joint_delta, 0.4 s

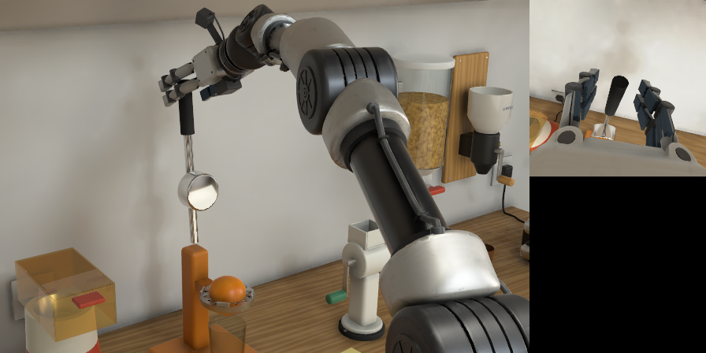R joints 65 54 39 38 33 -44, 467 -728 1445, 65 -60 -47, -68 -74 0, 69. Torso joints 285. Camera 123 588 1726, 14 -94 -31, -99 -15 2

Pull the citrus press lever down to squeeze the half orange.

R501485544533477463442
